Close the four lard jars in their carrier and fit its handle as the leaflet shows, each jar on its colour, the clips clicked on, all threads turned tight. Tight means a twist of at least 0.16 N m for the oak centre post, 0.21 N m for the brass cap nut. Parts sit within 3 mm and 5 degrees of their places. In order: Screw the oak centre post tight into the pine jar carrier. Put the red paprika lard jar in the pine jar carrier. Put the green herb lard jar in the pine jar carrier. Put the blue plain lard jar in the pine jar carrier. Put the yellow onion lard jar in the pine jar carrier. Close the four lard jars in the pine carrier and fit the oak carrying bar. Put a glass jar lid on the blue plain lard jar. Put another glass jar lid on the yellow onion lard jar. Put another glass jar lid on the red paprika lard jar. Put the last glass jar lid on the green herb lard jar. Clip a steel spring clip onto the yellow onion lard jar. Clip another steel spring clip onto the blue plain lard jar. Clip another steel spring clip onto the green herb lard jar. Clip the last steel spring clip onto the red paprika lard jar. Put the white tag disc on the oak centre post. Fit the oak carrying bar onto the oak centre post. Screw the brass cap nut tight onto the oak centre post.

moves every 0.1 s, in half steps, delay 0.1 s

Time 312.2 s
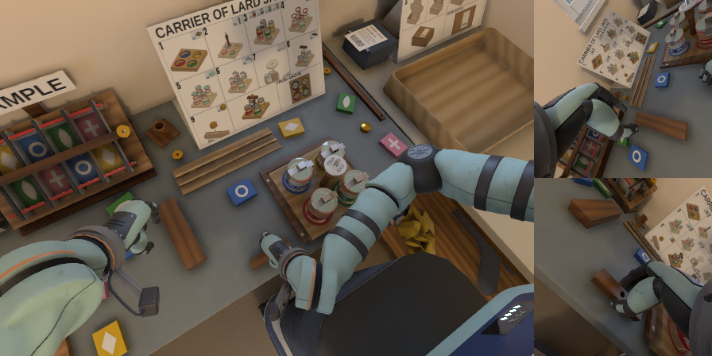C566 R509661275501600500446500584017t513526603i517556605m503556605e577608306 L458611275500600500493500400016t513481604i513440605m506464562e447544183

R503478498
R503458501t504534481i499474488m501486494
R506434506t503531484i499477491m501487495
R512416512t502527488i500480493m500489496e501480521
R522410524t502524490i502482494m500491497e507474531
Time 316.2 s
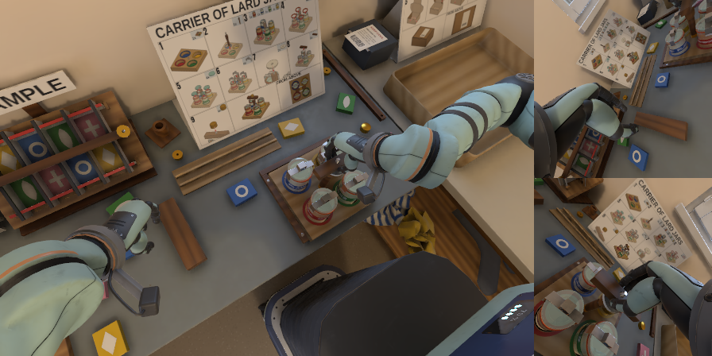C566 R542624316501600502447499585018t513525604i518556605m504556605e617592333 L458611275500600500493500400016t513481604i513440605m506464562e447544183

Rt502520492
Rt501517494i499488496m500494498
R502496499t500507498i500495499m500497499
Rt500499500i501500500m500501500
Ri501501500
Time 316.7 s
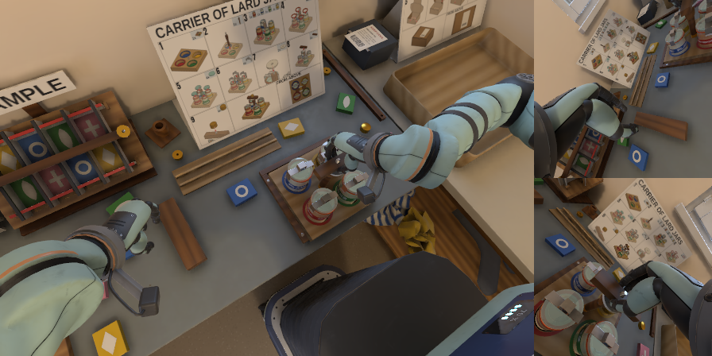C566 R542624316501600502447499585019t513524604i518556605m503556605e617592333 L458611275500600500493500400016t513481604i513440605m506464562e447544183

Rt500499500i500502500m500502500
Rt500499500i500502500m500502500
Rt500496500i500504500m500505500
Rt500493500i500506500m500506500
Ri500504500m500504500
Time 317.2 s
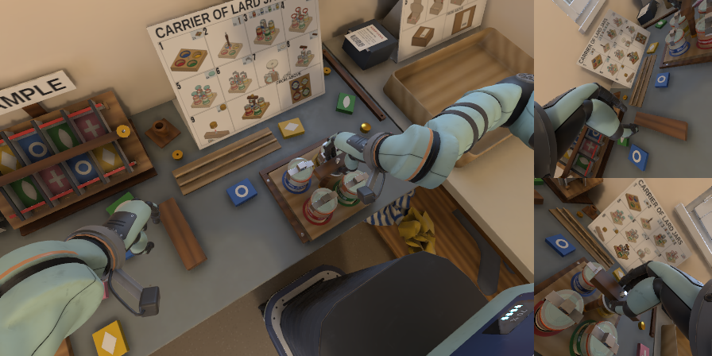C566 R542624316501600502447499585025t513521604i518559605m503560605e617592333 L458611275500600500493500400016t513481604i513440605m506464562e447544183

hold
hold
hold
hold
R503496501498500501500t500504500i499496500m500496500
R503496501497498502500i499495500m500490500
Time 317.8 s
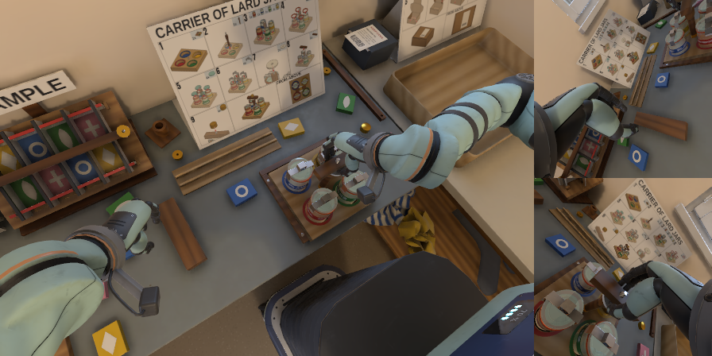C566 R542624316501600502447499585035t513515604i518563605m503564605e617592333 L458611275500600500493500400016t513481604i513440605m506464562e447544183

Ri500495500m500495500
Rt500503500i500495500m500495500
Rt500503500i500495500m500497500
hold
Rt500503501i500500499m500501500
